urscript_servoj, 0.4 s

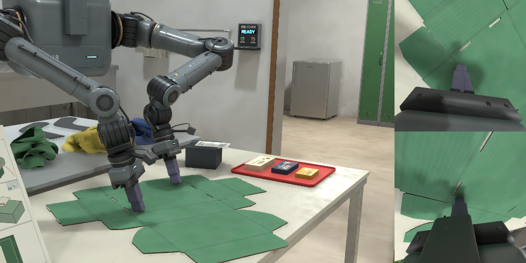R joints 89 21 -121 82 -41 4 -55, 550 -67 18, 11 28 -95, -50 84 19, 0. L joints 79 32 -110 114 -72 -40 23, 424 158 19, 35 9 -93, 51 -86 10, 0. Torso joints 398. Base. Camera 1584 -776 465, -74 65 -19, 65 76 3
servoj([1.5511, 0.3589, -2.1204, 1.4379, -0.7165, 0.0784, -0.9660]) # right
rq_move(255) # right
servoj([1.3749, 0.5600, -1.9273, 1.9948, -1.2521, -0.6981, 0.4053]) # left
rq_move(255) # left
set_torso([0.398])
set_base([0.000, 0.000, 0.0000])

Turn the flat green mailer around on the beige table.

servoj([1.5445, 0.3621, -2.1214, 1.4445, -0.7062, 0.0700, -0.9702]) # right
servoj([1.3660, 0.5618, -1.9302, 2.0081, -1.2467, -0.6975, 0.4212]) # left
set_torso([0.397])
set_base([0.000, 0.000, 0.0002])
